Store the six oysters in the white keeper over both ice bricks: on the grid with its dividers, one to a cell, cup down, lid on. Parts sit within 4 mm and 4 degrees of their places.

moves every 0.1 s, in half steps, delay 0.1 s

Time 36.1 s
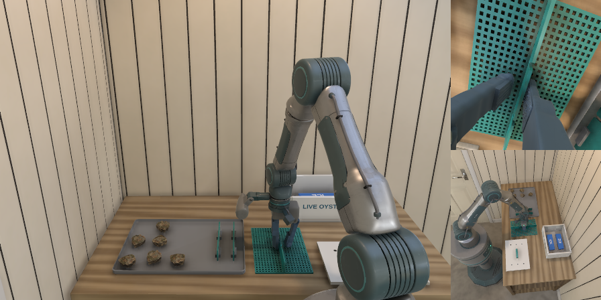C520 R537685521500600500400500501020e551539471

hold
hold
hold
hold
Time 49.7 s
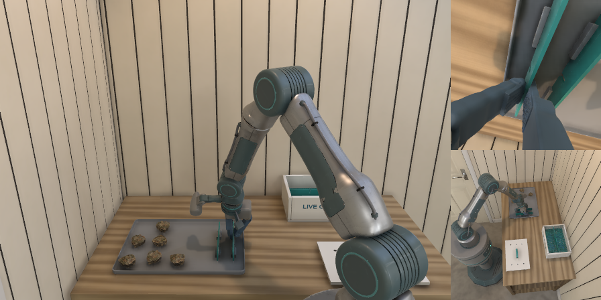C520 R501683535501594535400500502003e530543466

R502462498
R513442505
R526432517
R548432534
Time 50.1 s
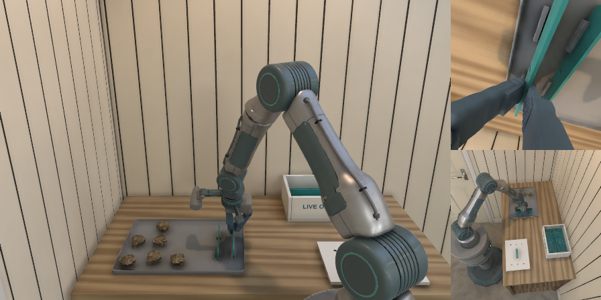C520 R501676535501594535400500502003e533539463

R566440548
R575450557
R578456561500500500500
R580462563
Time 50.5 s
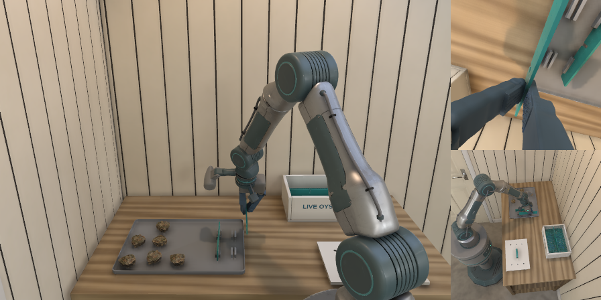C520 R514663545501594534400500502003e542535462

R582468563
R584472562
R584474562
R582478563
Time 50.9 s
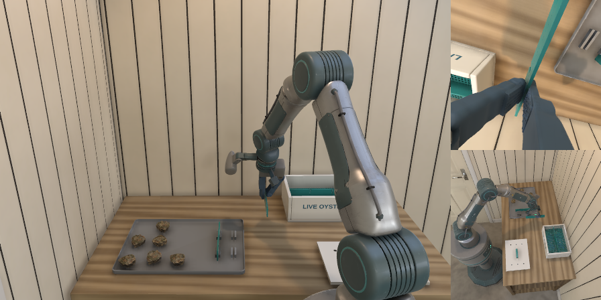C520 R531657560500594534400499502003e552535466

R582482563
R584484564
R584484564
R584488564
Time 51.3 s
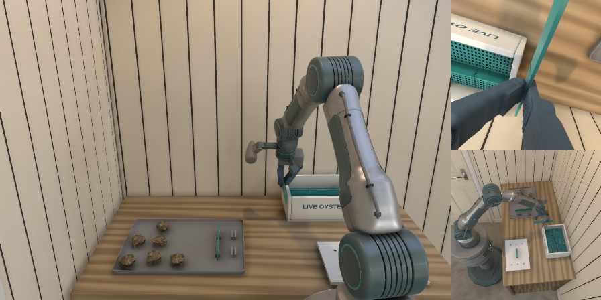C520 R549653574500594534400499502003e560539472

R584492564
R584498564
R578504559
R560512543
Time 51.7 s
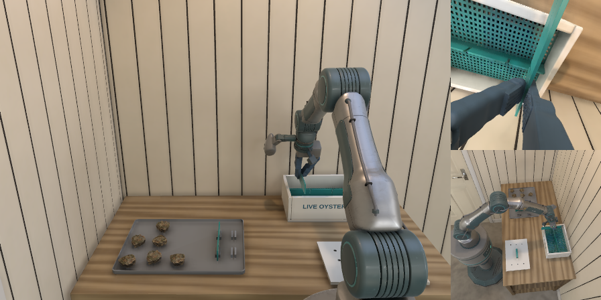C520 R566652589500594534400499502003e568548481

R537516526
R517510510
hold
hold
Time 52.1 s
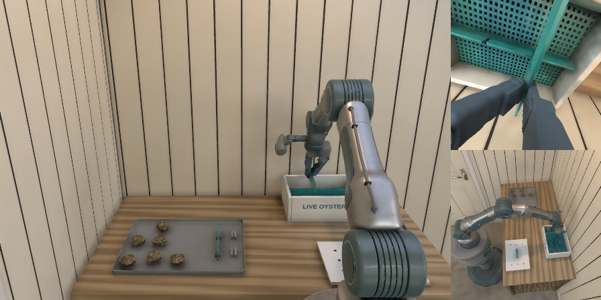C520 R575656596500594534400499502003e573555486

hold
hold
R498496498504498502500
R498496498510498503500
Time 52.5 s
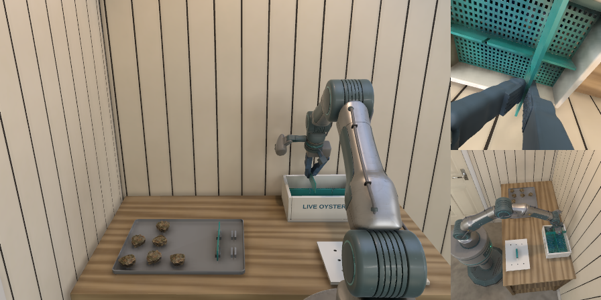C520 R575656596500594535400499502003e573554486

R500500498
R502504496504500502500
R501508494
R501506492
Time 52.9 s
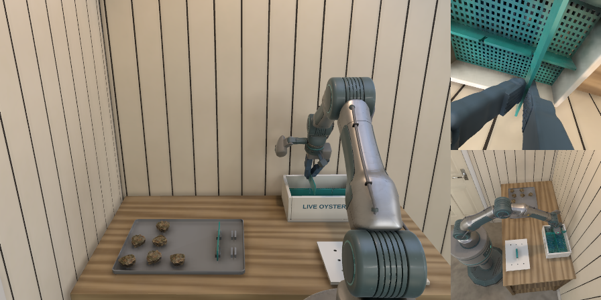C520 R575657596499592539400498501003e573553485

R501504494498500500500
R500506496
R502508498496500500500
R502508498
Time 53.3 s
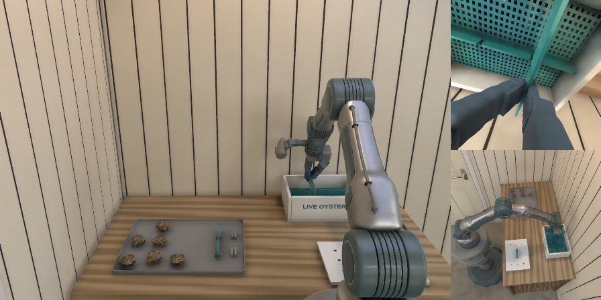C520 R575659595499592538400498501003e573554485

R502508498496500500500
R500508498
R500508498496500498500
R502508498
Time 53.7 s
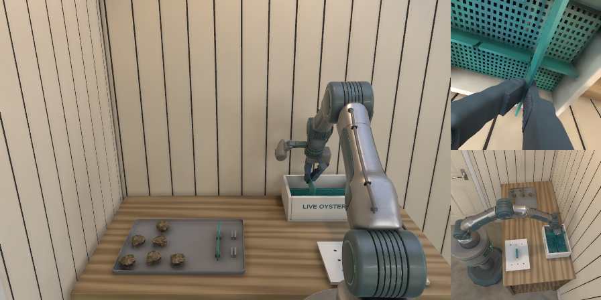C520 R575661596499594535400498501003e573556487

R502508498498500500500
R502508498
R500508498
R500508498
